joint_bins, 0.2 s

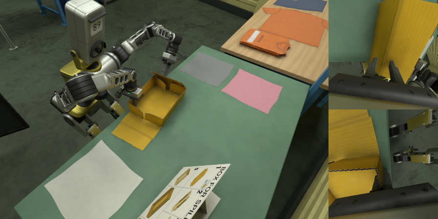R joints 134 9 -110 120 -56 62 8, 273 12 840, 4 0 -100, -100 4 -4, 3. L joints 136 79 -118 115 -44 81 -146, 342 239 917, -3 -61 -79, -3 -79 61, 33. Torso joints 218. Base. Camera 729 -552 1622, -28 59 -76, 89 45 2

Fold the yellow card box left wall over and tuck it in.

128 128 128 128 128 128 128 7 128 124 129 130 126 127 130 82 128 128 128 128
